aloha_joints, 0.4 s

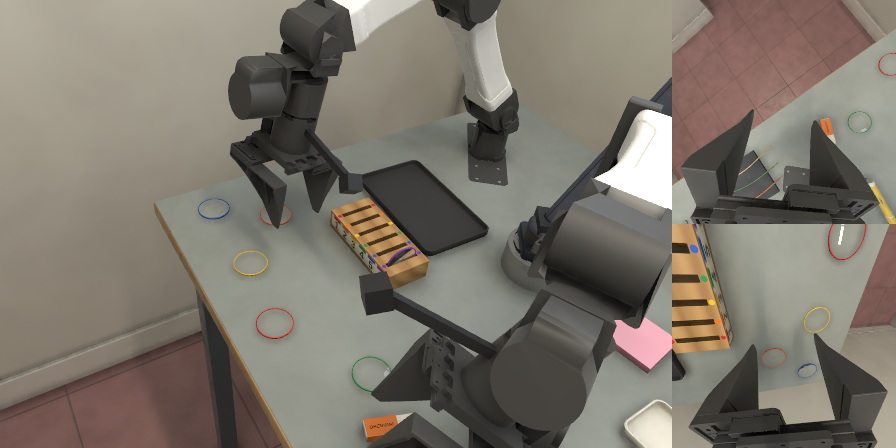R joints 44 31 76 62 93 82, 358 36 74, 17 9 -98, 60 78 18, 75. L joints -63 -53 137 72 68 112, 217 389 156, 50 18 -85, -9 -96 -25, 75. Camera 241 663 621, 7 -74 -66, -99 -15 6
[-1.104, -0.932, 2.399, 1.251, 1.193, 1.963, 1.00, 0.770, 0.545, 1.320, 1.090, 1.628, 1.424, 1.00]

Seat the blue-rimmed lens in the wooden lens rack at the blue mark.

[-1.104, -0.932, 2.399, 1.251, 1.193, 1.963, 1.00, 0.760, 0.640, 1.194, 1.083, 1.892, 1.317, 1.00]
